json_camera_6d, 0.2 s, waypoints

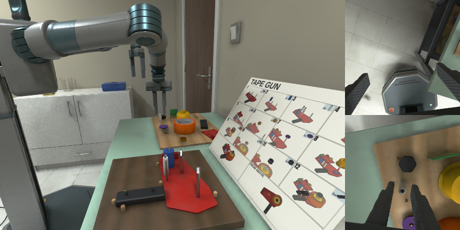R -66 -16 965, 3 95 30, 99 2 -15, 32. L -224 -258 1165, 3 95 30, 60 22 -77, 128. Base. Camera 334, -3 -95 -30
{"right": {"position": [-0.066, -0.016, 0.965], "rotation": [0.148, -0.298, 0.943, 0.989, 0.018, -0.149], "gripper": 0.032}, "left": {"position": [-0.224, -0.258, 1.165], "rotation": [0.799, -0.200, 0.567, 0.601, 0.223, -0.767], "gripper": 0.128}, "base": [0.000, 0.000, 0.000]}

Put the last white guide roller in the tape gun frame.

{"right": {"position": [-0.066, -0.004, 0.969], "rotation": [0.147, -0.300, 0.942, 0.989, 0.016, -0.149], "gripper": 0.032}, "left": {"position": [-0.224, -0.258, 1.164], "rotation": [0.799, -0.199, 0.568, 0.601, 0.223, -0.767], "gripper": 0.128}, "base": [0.000, 0.000, 0.000]}
